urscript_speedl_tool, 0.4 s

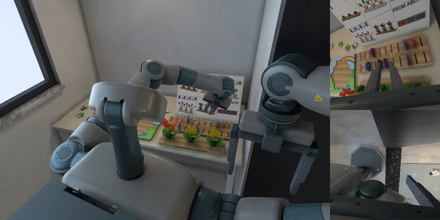R 206 424 346, 0 100 0, 90 0 -44, 128. L 203 657 997, -17 83 54, 90 36 -26, 22. Base. Camera 845, -3 54 84, 100 5 0

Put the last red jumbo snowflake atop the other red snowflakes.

speedl(in_tool([0.000, 0.000, 0.000, 0.00, 0.00, 0.00]), a=5) # right
rq_move(0) # right
speedl(in_tool([0.073, 0.169, 0.133, -0.51, 0.20, -0.28]), a=5) # left
rq_move(210) # left
set_base([0.000, 0.000, 0.000])
